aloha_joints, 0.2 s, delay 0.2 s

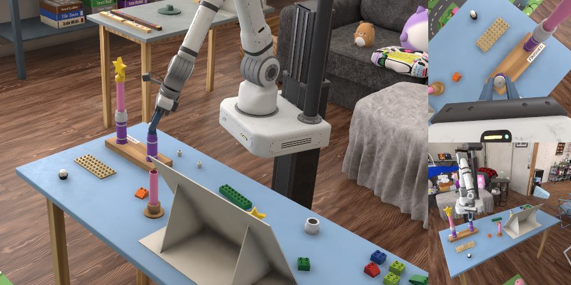R joints -15 15 134 -52 19 -93, 492 54 160, 36 -17 -92, -41 -91 0, 25. Torso joints 479. Camera 1112 1711 1035, -40 -79 -47, -90 44 5
[-0.255, 0.268, 2.344, -0.916, 0.326, -1.616, 0.23, 0.479]

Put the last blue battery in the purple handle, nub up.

[-0.254, 0.292, 2.350, -0.991, 0.308, -1.536, 0.20, 0.479]
